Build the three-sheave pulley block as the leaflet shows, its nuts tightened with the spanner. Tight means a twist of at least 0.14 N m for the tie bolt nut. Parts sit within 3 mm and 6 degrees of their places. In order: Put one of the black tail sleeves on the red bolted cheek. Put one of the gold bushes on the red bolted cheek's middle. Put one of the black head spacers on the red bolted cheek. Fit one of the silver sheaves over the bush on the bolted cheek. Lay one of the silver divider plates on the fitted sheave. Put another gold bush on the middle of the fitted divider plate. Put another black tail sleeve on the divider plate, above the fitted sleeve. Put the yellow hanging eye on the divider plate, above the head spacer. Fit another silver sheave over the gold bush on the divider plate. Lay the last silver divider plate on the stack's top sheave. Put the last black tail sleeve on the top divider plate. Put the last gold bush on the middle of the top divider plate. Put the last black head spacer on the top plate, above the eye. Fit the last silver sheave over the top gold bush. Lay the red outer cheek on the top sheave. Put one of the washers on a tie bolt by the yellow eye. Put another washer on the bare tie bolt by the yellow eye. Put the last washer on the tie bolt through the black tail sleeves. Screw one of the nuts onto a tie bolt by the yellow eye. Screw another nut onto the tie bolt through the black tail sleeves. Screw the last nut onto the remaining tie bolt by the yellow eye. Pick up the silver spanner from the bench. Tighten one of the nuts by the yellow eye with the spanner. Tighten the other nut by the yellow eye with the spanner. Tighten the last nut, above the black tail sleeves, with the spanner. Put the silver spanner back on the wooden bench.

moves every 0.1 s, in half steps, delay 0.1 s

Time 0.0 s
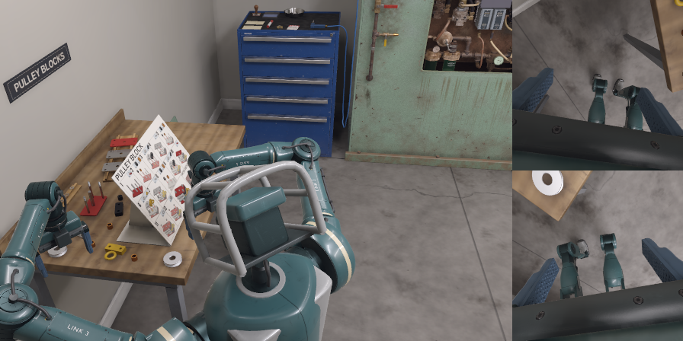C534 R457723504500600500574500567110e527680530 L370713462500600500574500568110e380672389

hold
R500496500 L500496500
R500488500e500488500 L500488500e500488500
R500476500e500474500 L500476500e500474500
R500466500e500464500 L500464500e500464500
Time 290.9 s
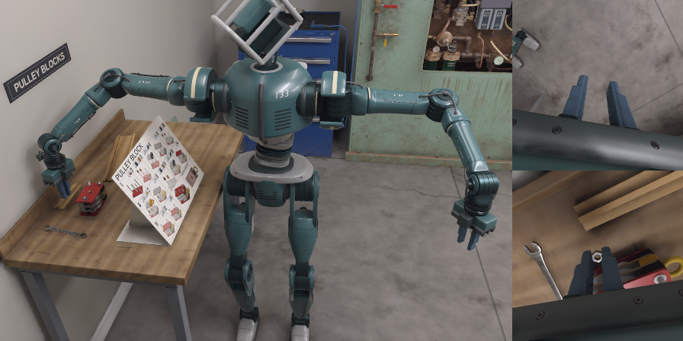C534 R319748583499600500533500594012e372659623 L645741498500600500546500411026e635663568

R551474541501438498500e533484566
R549474540501438498500e536484563
R546476537501442498500
R538482529501454498500
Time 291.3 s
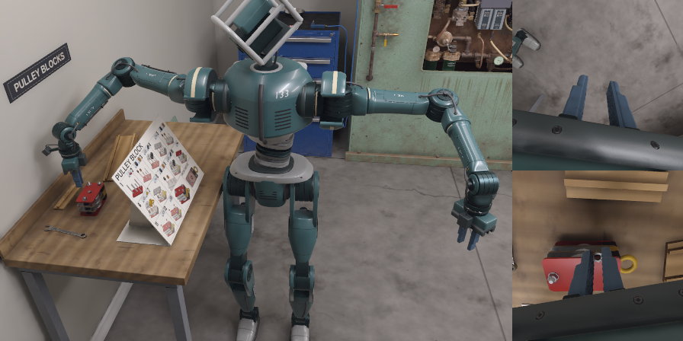C534 R331742593499600500482499598012e379654638 L645741498500600500546500411026e635663568

R528488521500468500500
R514494509500484500500
hold
R500500500
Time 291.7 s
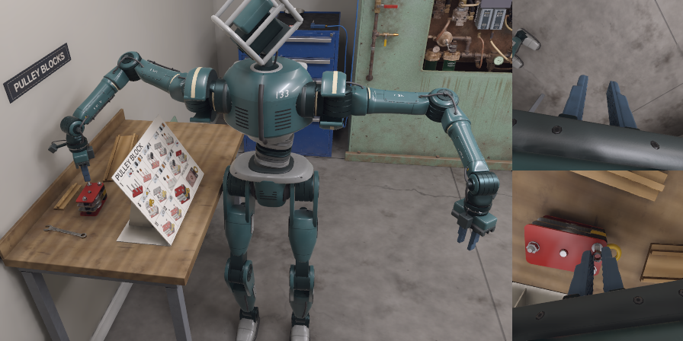C534 R336740596500600501463499593012e384652644 L645741498500600500546500411026e635663568

R500500500
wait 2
R500502500
R500506500
R500510500
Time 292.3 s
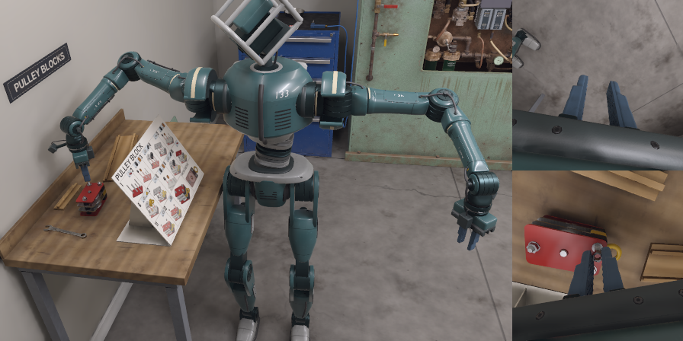C534 R336740596500600501463499593012e384652644 L645741498500600500546500411026e635663568

R500510500
R500508500
R500508500
R500510500
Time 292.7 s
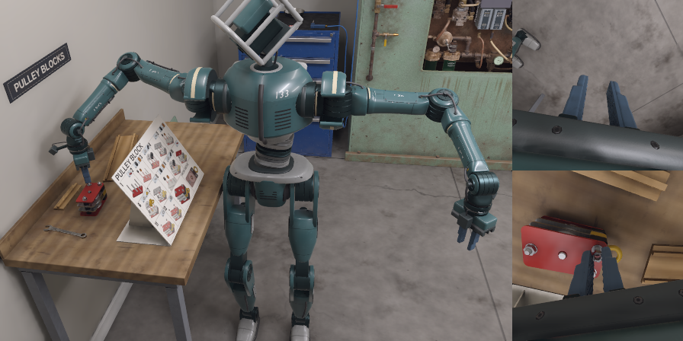C534 R336742597500600501463499593012e383652643 L645741498500600500546500411026e635663568

R500510500
R500508500
R500508500
R500508500
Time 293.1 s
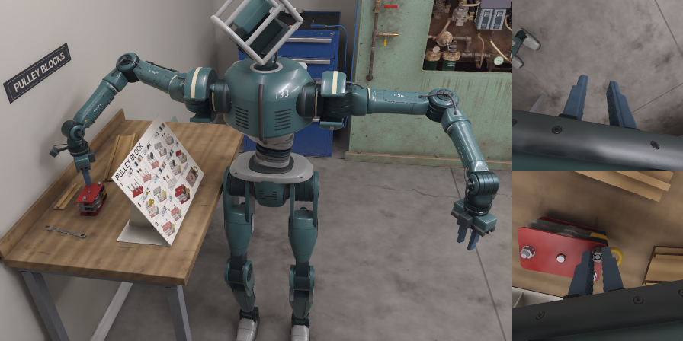C534 R336744596500600501463499593012e383652643 L645741498500600500546500411026e635663568

R500504500
hold
hold
R500504500500542500500
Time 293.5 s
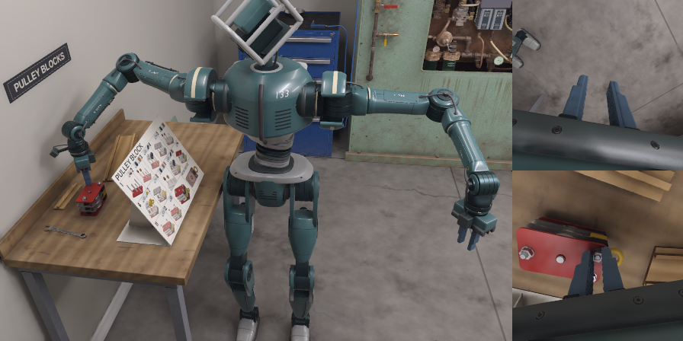C534 R336744596500600501463499593012e382653642 L645742498500600500546500411026e635663568

R500504500500588500500e500500500
R500504500500608500500
R500504500500610500500
R500504500500608500500e499496497
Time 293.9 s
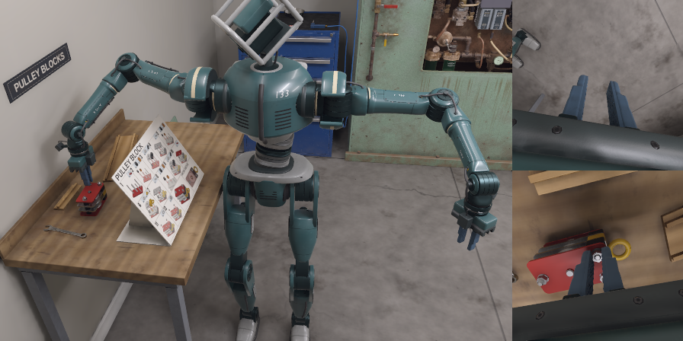C534 R336744596500600501512499599012e382652642 L645742498500600500546500411026e635663568

R500504500500608500500
R500504500499610502500
R500504500499610502500e499496497
R500504500500610500500
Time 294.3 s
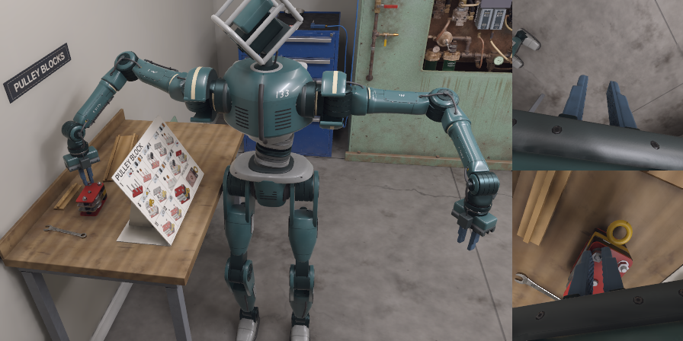C534 R336744596500600500585500552012e382651641 L645742498500600500546500411026e635663568

R500504500500610500500
R500504500500610500500
R500504500500610500500e499496497
R500504500500610500500
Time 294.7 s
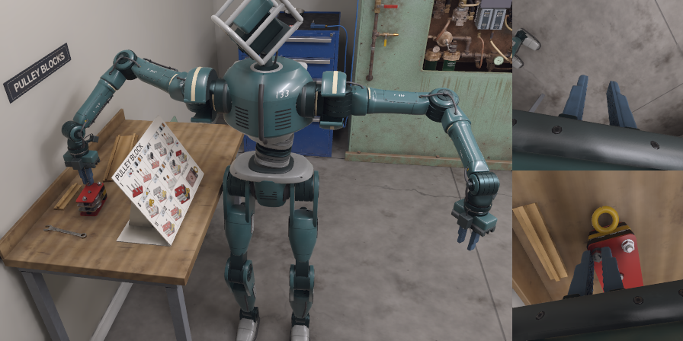C534 R336744596500600500597500475012e381649640 L645742498500600500546500411026e635663568

R500504500500608500500
R502504501500608500500e498494495
R502504501500610500500
R502504501500610500500
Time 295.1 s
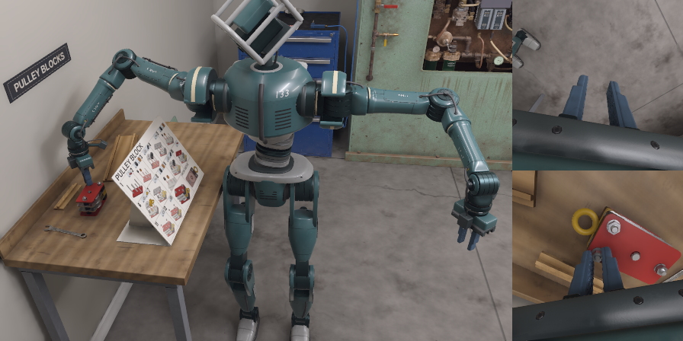C534 R336744596500600500550500413012e381648639 L645742498500600500546500411026e635663568

R502504501500604500500e497494492
R502504501500580500500
R502504501500552500500
R502504501501540498500
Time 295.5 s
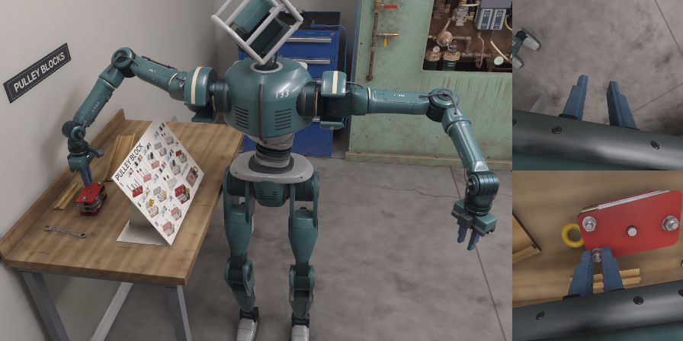C534 R336744596499600500487500401012e381646638 L645742498500600500546500411026e635663568

R502504501501536498500
R502504501500536500500
R502504501500542500500
R502504501501566498500e499500497
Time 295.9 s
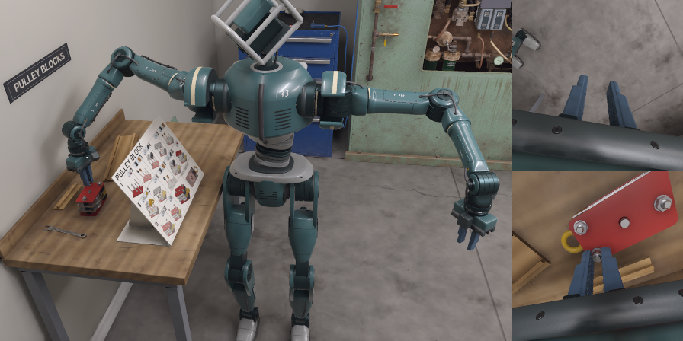C534 R336744596499600500461500408012e381645638 L645742498500600500546500411026e635663568

R502504501501592498500
R502504501500606500500
R502504501500608500500e497494492
R502504501501608498500
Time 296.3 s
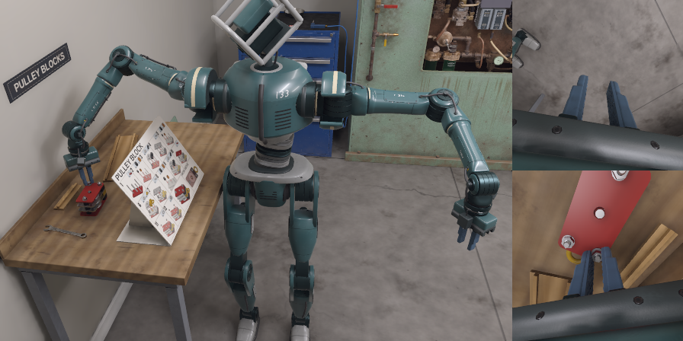C534 R336744596499600500412499452012e380643636 L645742498500600500546500411026e635663568

R502504501501610498500
R502504501500610500500
R500504500500602500510e497492490
R500504500501566498507
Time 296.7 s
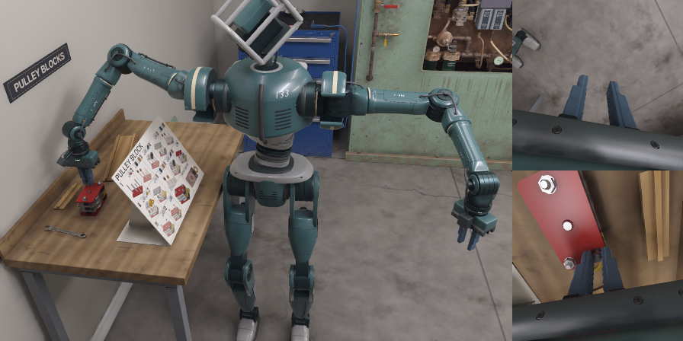C534 R336744596499600500404499529012e380641634 L645742498500600500546500411026e635663568

hold
R502500501500504500500
R502500501500492500500
R499500502500454500500
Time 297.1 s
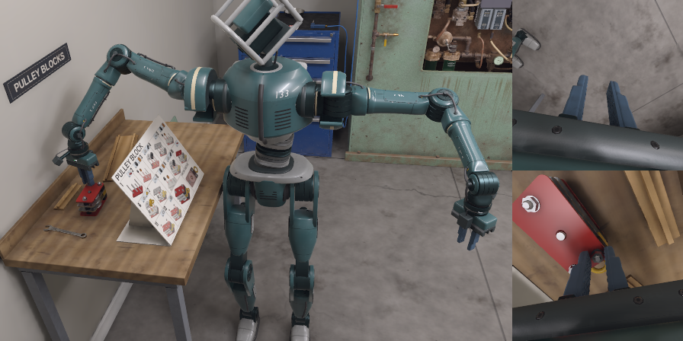C534 R336745596500600500412500547019e379641633 L645741498500600500546500411026e635663568

R500500500500414500500
R500500500500396500500e504510512
R500500500500392500500
R500500500500390500500e504512512
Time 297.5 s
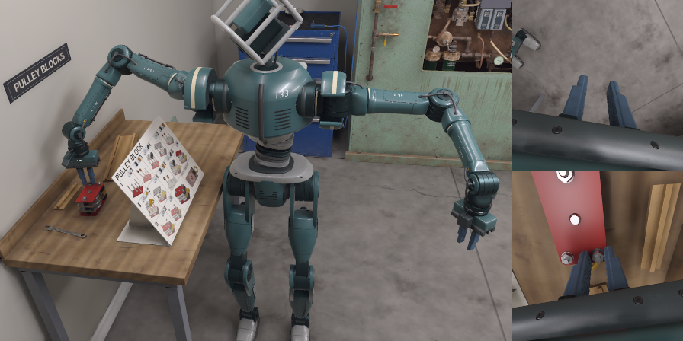C534 R336745596500600500401500487019e380642635 L645741498500600500546500411026e635663568

R500500500500390500500
R500498500500390500500
R500500500500392500500e503512510
R500500500500390500500
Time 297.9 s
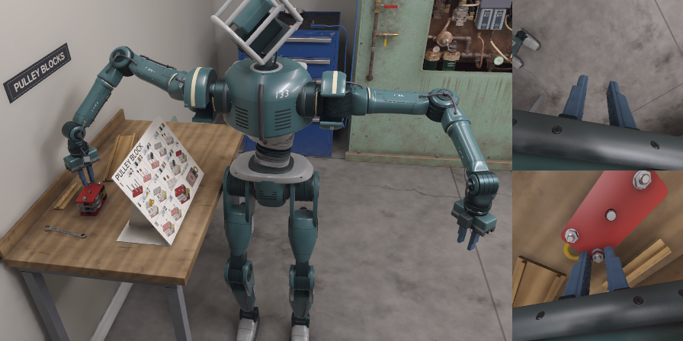C534 R336745597500600500441500420019e380644637 L645741498500600500546500411026e635663568

R500500500500390500500
R500500500500392500500e502510507
R500500500500392500500
R498500499500392500500
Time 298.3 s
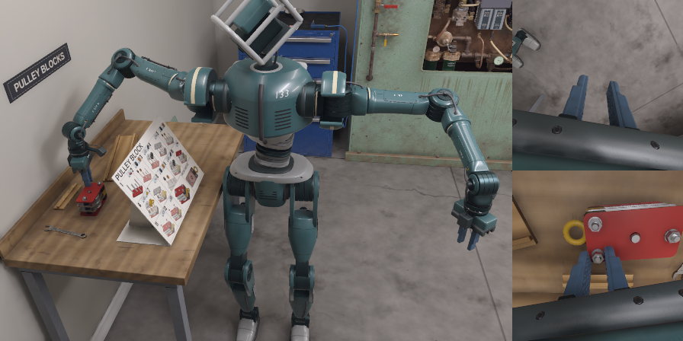C534 R336745596500600500517500401019e381647638 L645741498500600500546500411026e635663568

R500500500500390500500e503508508
R500500500500390500500
R500500500500390500500
R500500500500390500500e503510508
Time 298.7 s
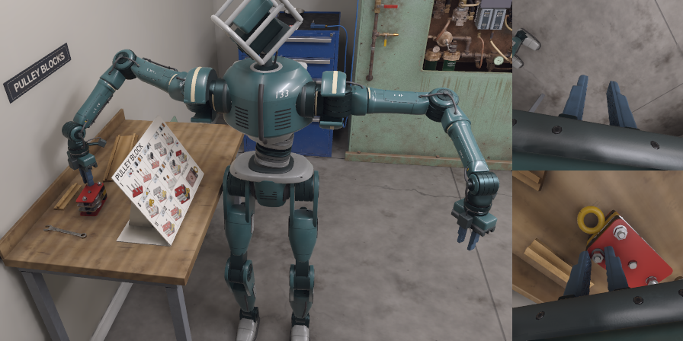C534 R336745596500600500583500444019e381648640 L645741498500600500546500411026e635663568

R500500500500390500500
R500500500500392500500
R500500500501392498500e499510502
R500500500501390498500
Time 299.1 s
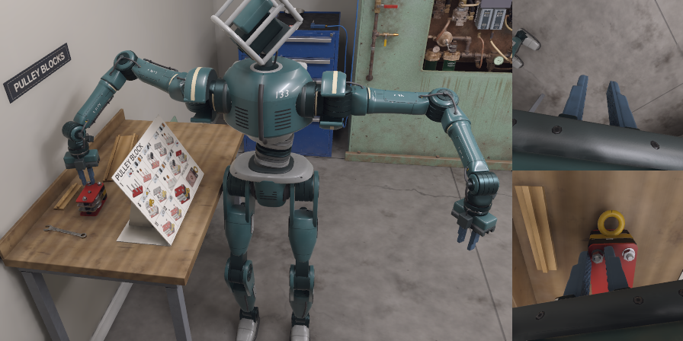C534 R336745597500600500598500521019e382650641 L645741498500600500546500411026e635663568

R500500500500390500500
R500500500500390500500e502508505
R500500500500392500500
R500500500500392500500
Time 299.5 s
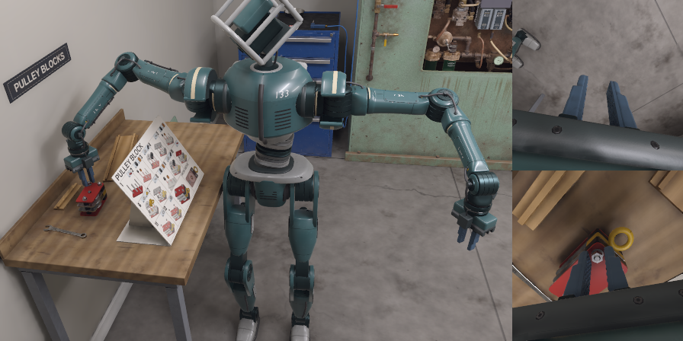C534 R336745596500600500553500585019e382651642 L645742498500600500546500411026e635663568

R500500500500398500500e502508505
R500500500500434500500
R500500500500474500500
hold
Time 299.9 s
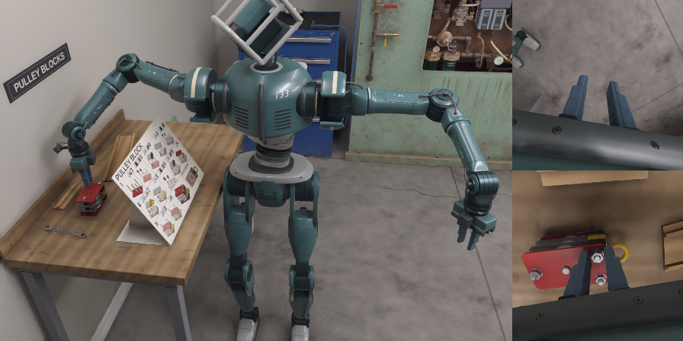C534 R336745597500600500497500600019e382653643 L645741498500600500546500411026e635663568

hold
R500500500500502500490
hold
hold
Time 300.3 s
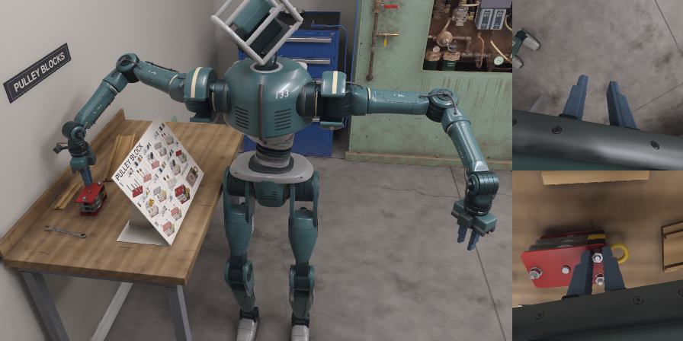C534 R336745596500600500496500600013e382653643 L645741498500600500546500411026e635663568

hold
R500500500500508500500
R500500500500544500497
R500500500500584500497
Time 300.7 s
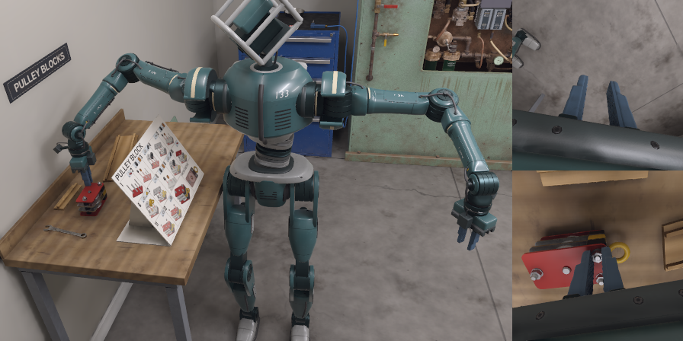C534 R336745596500600500499500600012e382653643 L645741498500600500546500411026e635663568

R500500500500604500505e499494497
R500500500500610500500
R500500500500610500500e499496497
R500500500500604500500
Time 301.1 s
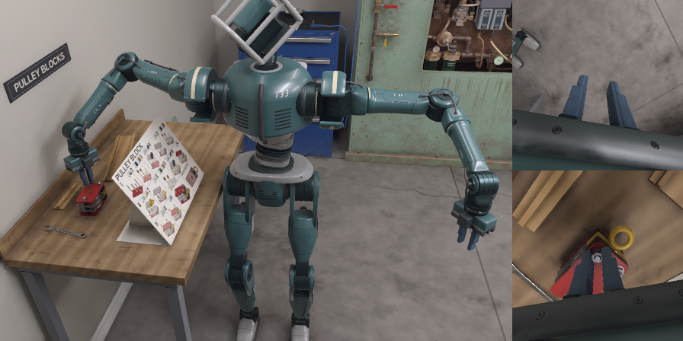C534 R336745596500600500571500571012e382651642 L645741498500600500546500411026e635663568

R499500502500580500500
R499500502500554500500
R499500502500540500500
R500500500500536500500e501504503
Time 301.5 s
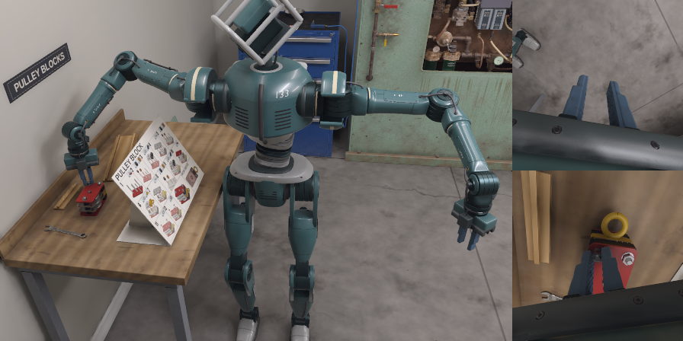C534 R336745596500600500597500525012e382650641 L645742498500600500546500411026e635663568

R500500500500534500500
R500500500500540500500
R499500502500566500500
R499500502500592500500
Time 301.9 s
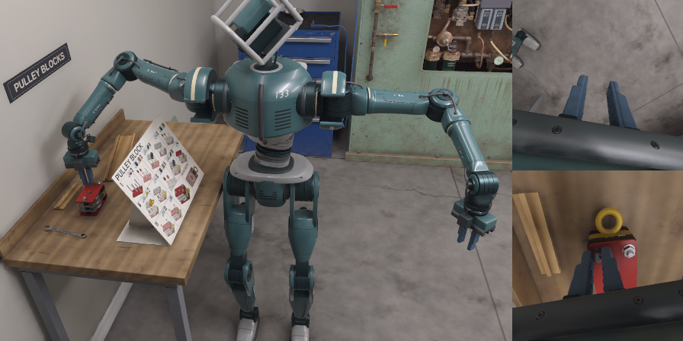C534 R336745596500600500600500501012e382650641 L645741498500600500546500411026e635663568

R499500502502606501500e499496497
R500500500502610501500
R500500500500610500500
R502500501500604500500
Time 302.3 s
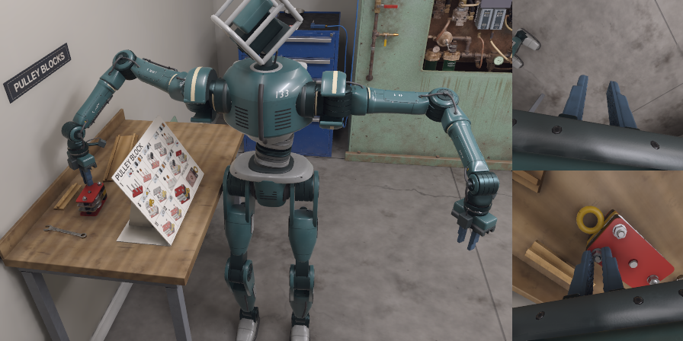C534 R336745596500600500575500433012e381649640 L645741498500600500546500411026e635663568

R502500501500580500500e499496497
R502500501500552500500
R502500501500538500500
R502500501500536500500
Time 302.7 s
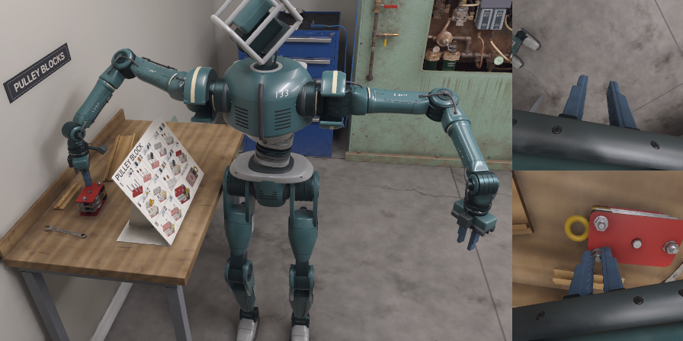C534 R336745596500600500521500402012e381647639 L645741498500600500546500411026e635663568

R502500501500536500500
R502500501500540500500
R502500501500566500500e499498497
R502500501501592498500
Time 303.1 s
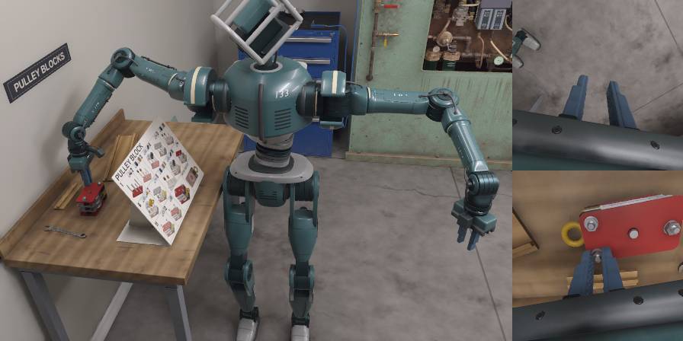C534 R336745596500600500491500400012e381646638 L645741498500600500546500411026e635663568

R502500501501606498500
R502500501500608500500e498490493
R502500501500610500500
R500500500500610500500e497494492
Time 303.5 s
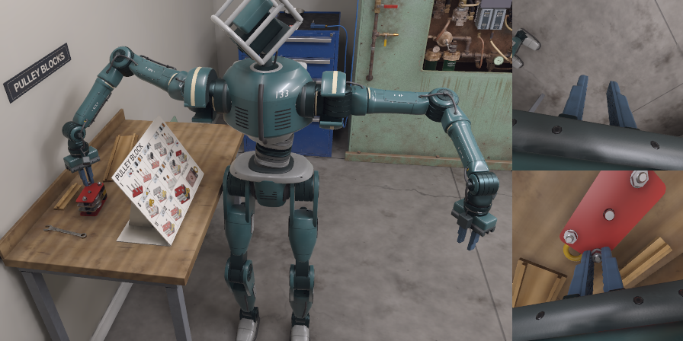C534 R336745596500600500431500428012e380644637 L645741498500600500546500411026e635663568

R500500500501608498500
R500500500500608500500
R500500500500610500500e497492490
R500500500500602500510
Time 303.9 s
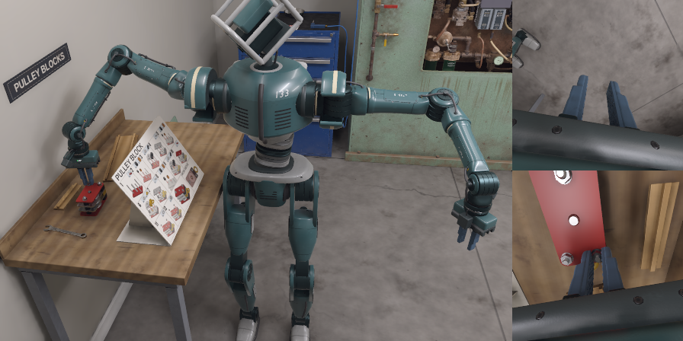C534 R336745596500600500400500510012e380642635 L645741498500600500546500411026e635663568

R500500500500566500507
hold
hold
R500500500500492500500
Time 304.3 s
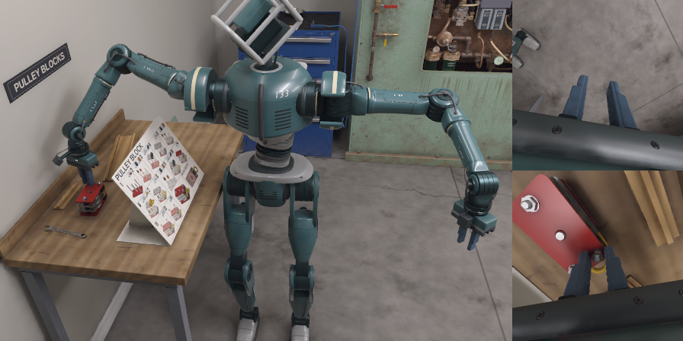C534 R336745596500600500412500547019e379641633 L645741498500600500546500411026e635663568

R500500500500454500500
R500500500500414500500e502514511
R500500500500396500500
R500500500500392500500
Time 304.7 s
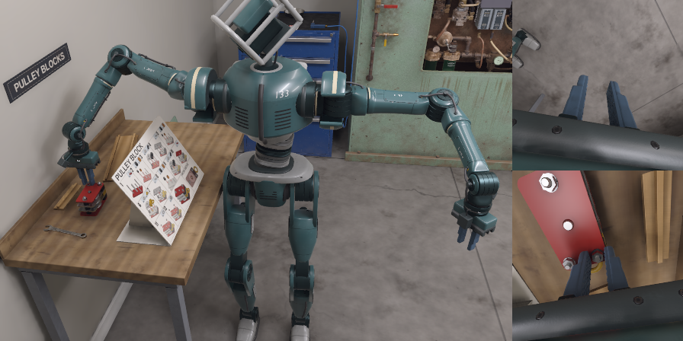C534 R336745596500600500401500517019e380642635 L645741498500600500546500411026e635663568

R499500502500390500500
R500498500500390500500e504512512
R500498500500390500500
R500500500500390500500
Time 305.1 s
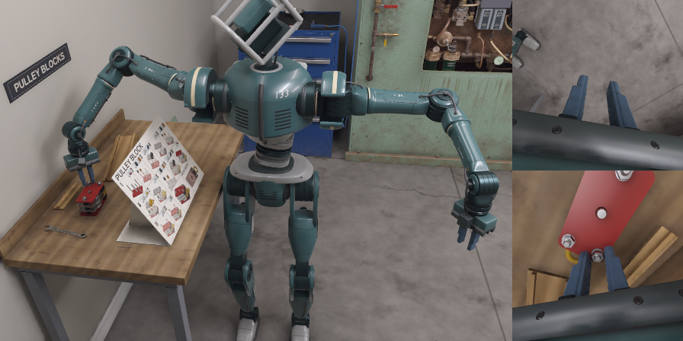C534 R336745596500600500426500433019e380644637 L645742498500600500546500411026e635663568

R499500502502390501500e502510507
R500500500500390500500
R501500498500390500500
R500500500500392500500e502512507
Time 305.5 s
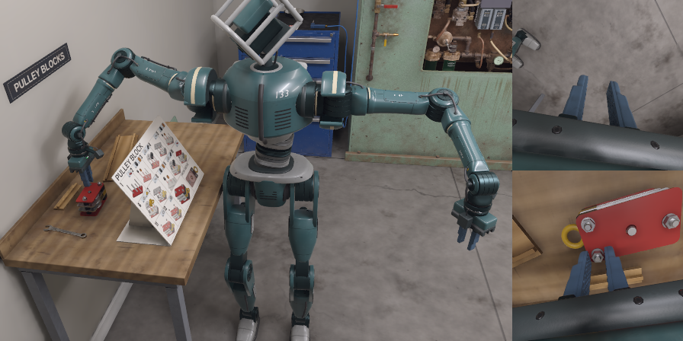C534 R336745596500600500487500401019e381646638 L645741498500600500546500411026e635663568

R500500500500390500500
R499500502500390500500
R500500500500390500500e502506505
R501500498500392500500
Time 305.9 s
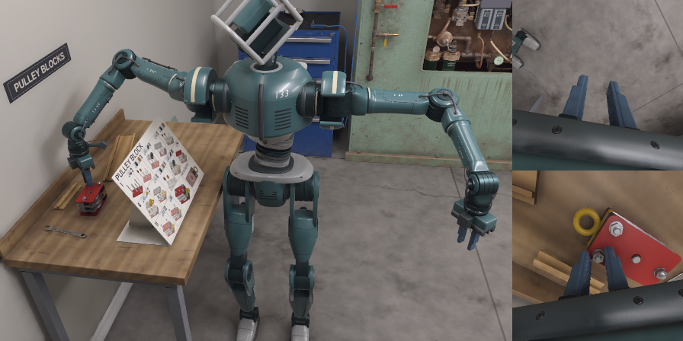C534 R336745597500600500570500429019e381648639 L645741498500600500546500411026e635663568

R500500500500390500500e500512504
R500500500500390500500
R500498500500390500500
R500498500500390500500e500512504
